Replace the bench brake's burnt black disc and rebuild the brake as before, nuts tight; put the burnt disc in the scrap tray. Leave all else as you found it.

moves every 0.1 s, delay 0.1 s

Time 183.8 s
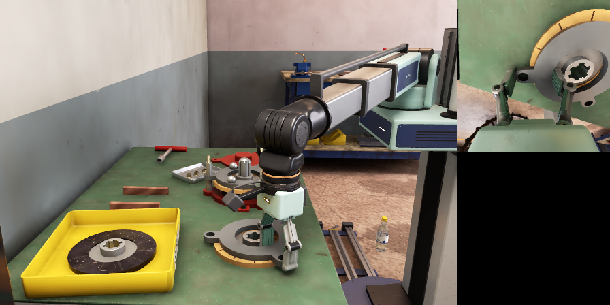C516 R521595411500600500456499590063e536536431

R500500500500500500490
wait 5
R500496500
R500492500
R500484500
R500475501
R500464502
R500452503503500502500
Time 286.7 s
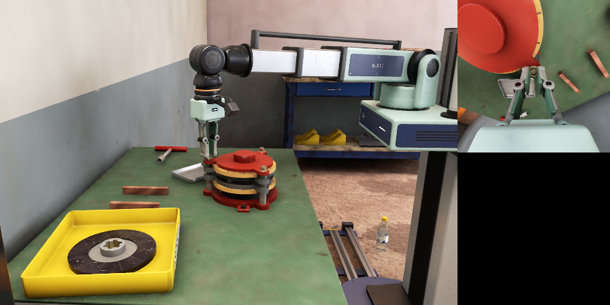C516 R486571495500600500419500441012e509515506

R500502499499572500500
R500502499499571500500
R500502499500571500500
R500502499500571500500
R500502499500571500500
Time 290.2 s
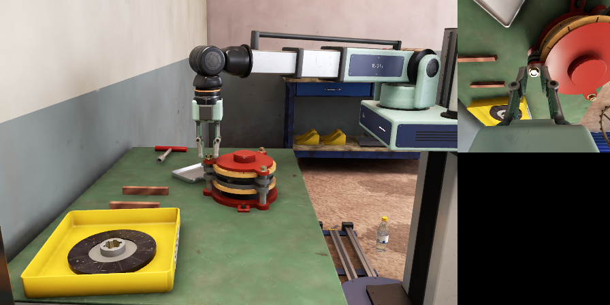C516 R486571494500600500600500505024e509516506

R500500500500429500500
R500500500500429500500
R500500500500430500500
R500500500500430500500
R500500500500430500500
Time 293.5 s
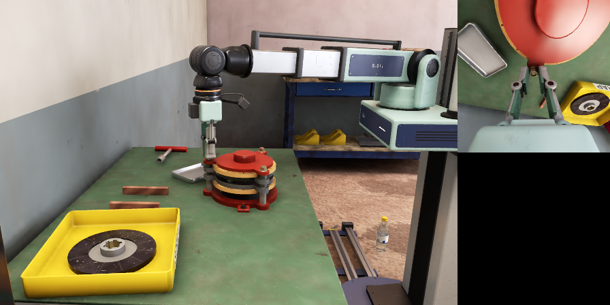C516 R487571495500600500529500404015e509516506

hold
R500500500500504500500
R500501500500523500500
R500501500500545500500
R500501500500562500500
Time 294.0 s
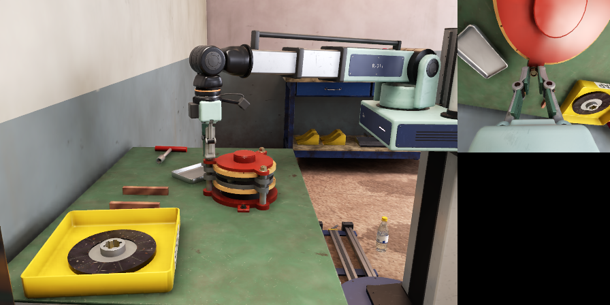C516 R487571494500600500523500403014e509516506

R500501500500568500500
R500501500500570500500
R500501500500571500500
R500501500500571500500
R500501500500571500500
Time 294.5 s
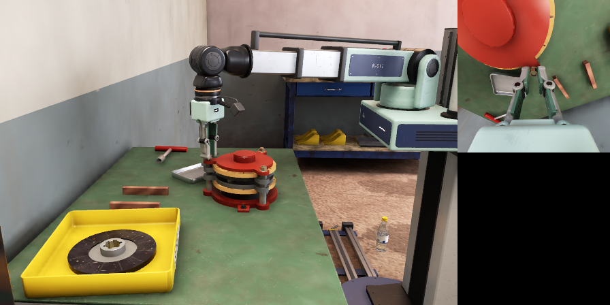C516 R487571494500600500425500433014e509516505

R500501500500571500500
R500501500500571500500
R500501500500570500500
R500501500500570500500
R500501500500570500500
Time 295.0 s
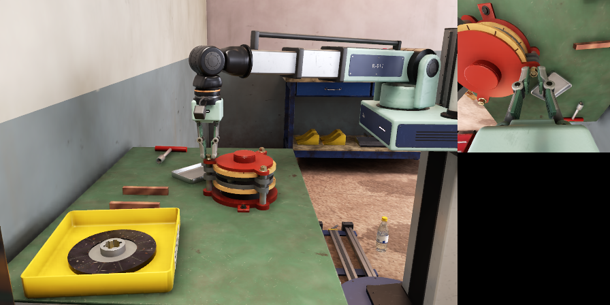C516 R487571494500600500402500521014e509516505

R500501500500571500500
R500501500500571500500
R500501500500571500500
R500501500500571500500
R500501500500571500500
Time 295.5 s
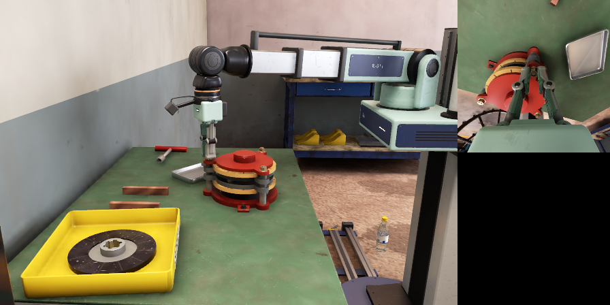C516 R486571494500600500469500595014e509516506

R500501500500571500500
R500501500500570500500
R500501499500570500500
R500501499500570500500
R500501499500571500500
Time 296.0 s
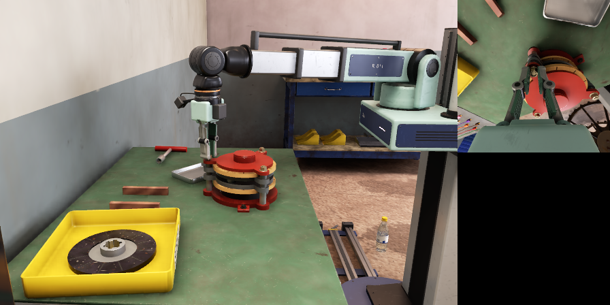C516 R486571495500600500566500575014e509516506

R500501499500571500500
R500501499500571500500
R500501499500568500500
R500501499500556500500
R500501499500541500500
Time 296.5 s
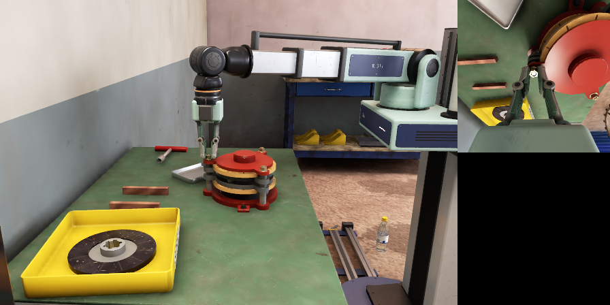C516 R487571495500600500598500481014e509516506

R500501499500524500500
R500501499500511500510
hold
hold
R500500500
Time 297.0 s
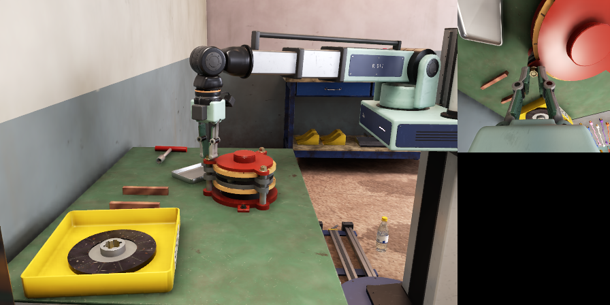C516 R487571494500600500584500446019e509516506

R500499501500496500500
R500499501500477500500
R500500500500454500500
R500500500500437500500
R500500500500431500500
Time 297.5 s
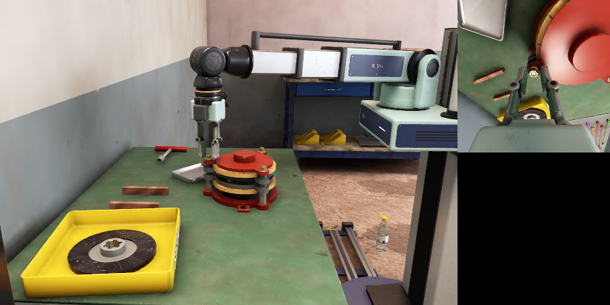C516 R487571494500600500594500466024e509516506

R500500500500430500500
R500500500500430500500
R500500500500430500500
R500500500500429500500
R500500500500429500500
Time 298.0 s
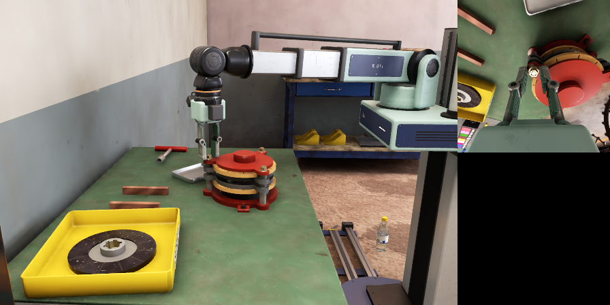C516 R487571494500600500578500562024e509516506

R500500500501429500500
R500500500501430500500
R500500500500430500500
R500500500500429500500
R500500500500429500500
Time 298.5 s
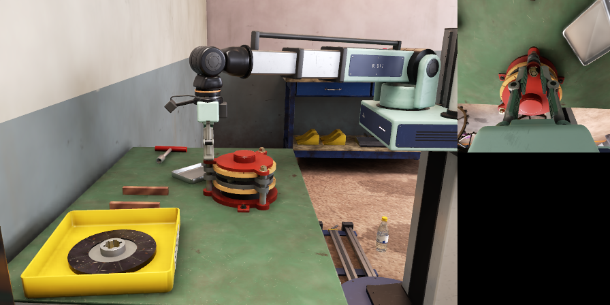C516 R487571494500600500486500599024e509516506

R500500500500429500500
R500500500500430500500
R500500500500430500500
R500500500500430500500
R500500500500429500500
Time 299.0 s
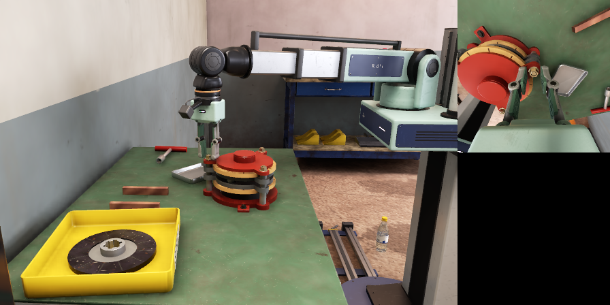C516 R487571494500600500407500537024e509516506

R500500500500429500500
R500500500500429500500
R500500500500429500500
R500500500500429500500
R500500500500430500500
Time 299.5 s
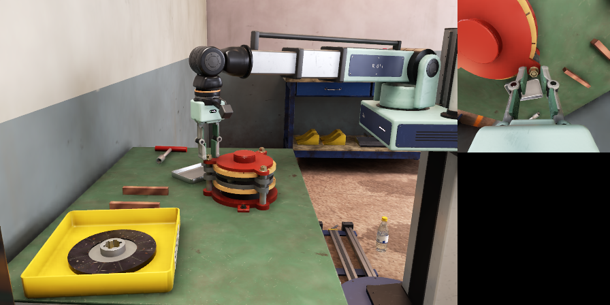C516 R487571494500600500428500430024e509516506

R500500500500430500500
R500500500500432500500
R500500500500443500500
R500500500500458500500
R500500500499477500500
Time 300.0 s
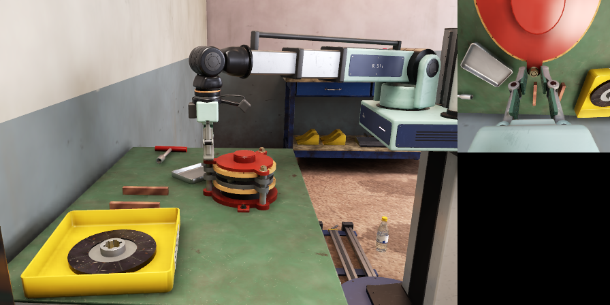C516 R487571494500600500509500400024e509516506

hold
R500500500500497500500
hold
hold
R500500500500500500476
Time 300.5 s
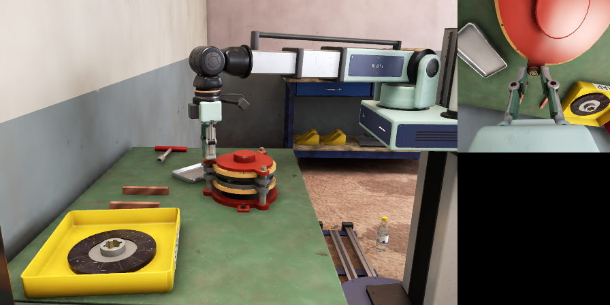C516 R487571494500600500530500405024e509516506

hold
hold
hold
R500500500500504500500
R500500500500523500500
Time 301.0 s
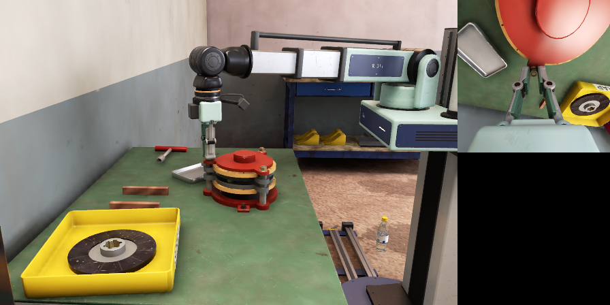C516 R487571494500600500530500405014e509516506

R500500500500546500500
R500500500500563500500
R500500500500569500500
R500500500500570500500
R500500500500570500500
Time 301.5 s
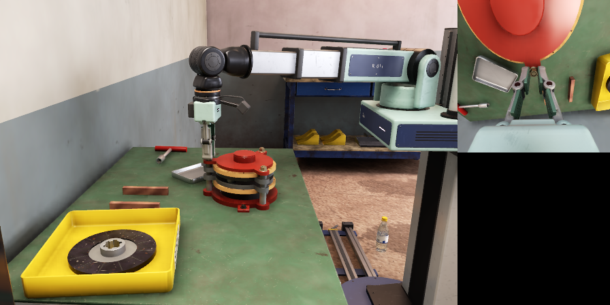C516 R487571494500600500468500405014e509516506

R500500500500570500500
R500500500500571500500
R500500500500571500500
R500500500500571500500
R500500500500571500500
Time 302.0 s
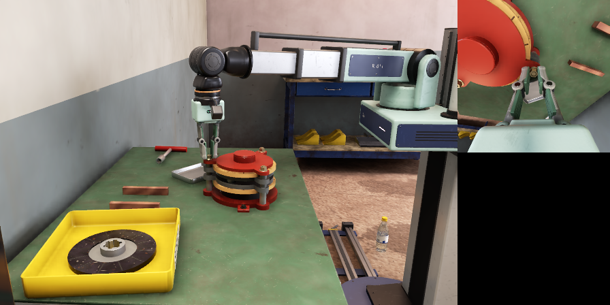C516 R487572494500600500402500479014e509516506

R500500500500571500500
R500500500500570500500
R500500500500570500500
R500500500500570500500
R500500500500571500500
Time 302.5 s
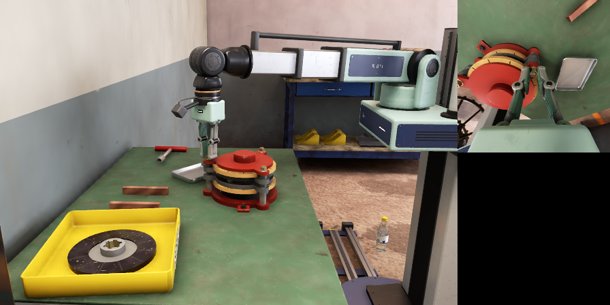C516 R487572494500600500433500574014e509516506

R500500500500571500500
R500500500500571500500
R500500500500571500500
R500500500500571500500
R500500500500570500500
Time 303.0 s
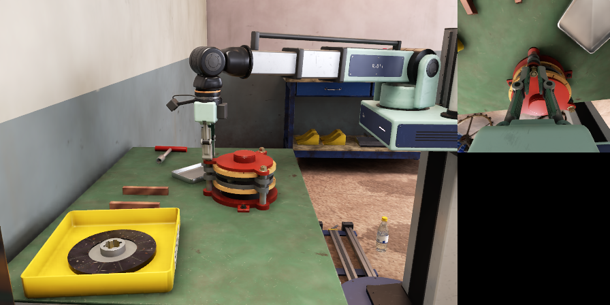C516 R487572495500600500540500592014e509516506

R500500499500570500500
R500500499500570500500
R500500499500571500500
R500500500500571500500
R500500500500569500500
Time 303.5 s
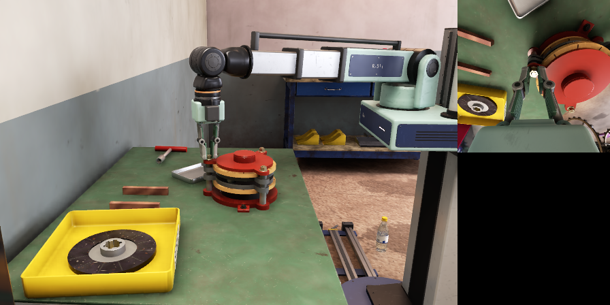C516 R487572495500600500598500522014e509516506

R500500500500557500500
R500500499499541500500
R500500499499523500500
R500500499500511500510
R500500499500503500500
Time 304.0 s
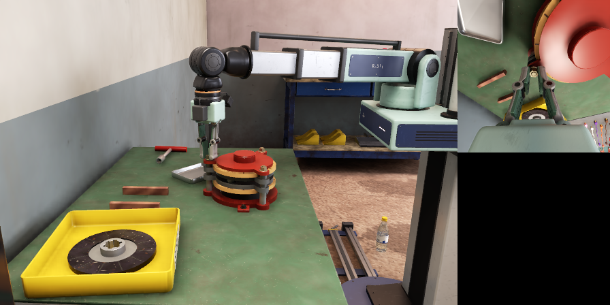C516 R487572495500600500586500448014e509516506

hold
hold
R500500501500496500500
R500500501500477500500
R500500500500455500500
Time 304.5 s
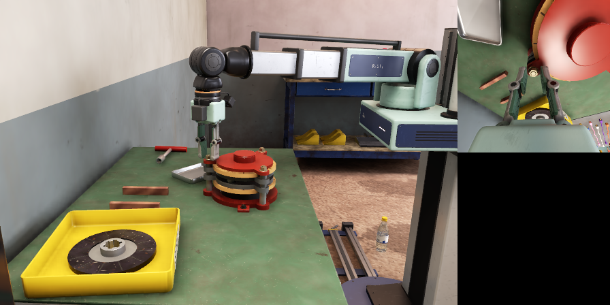C516 R487572494500600500585500447024e509516505

R500500500500438500500
R500500500500431500500
R500500500500429500500
R500500500500429500500
R500500500500430500500
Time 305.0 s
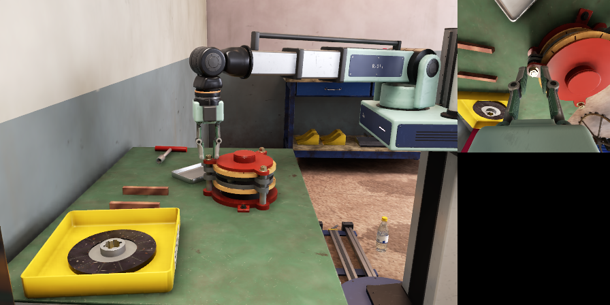C516 R487572494500600500593500536024e509516506

R500500500500430500500
R500500500500430500500
R500500500500429500500
R500500500500429500500
R500500500500429500500
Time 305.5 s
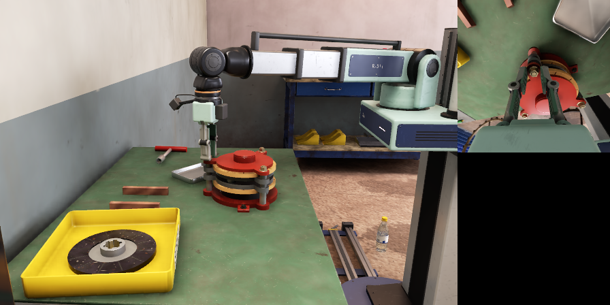C516 R487572494500600500527500596024e509516506

R500500500500429500500
R500500500500430500500
R500500500500430500500
R500500500500430500500
R500500500500429500500
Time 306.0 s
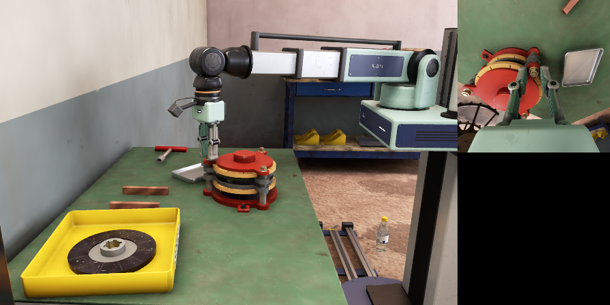C516 R487572494500600500430500572024e509516506

R500500500500429500500
R500500500500429501500
R500500500500429501500
R500500500500429501500
R500500500500430500500
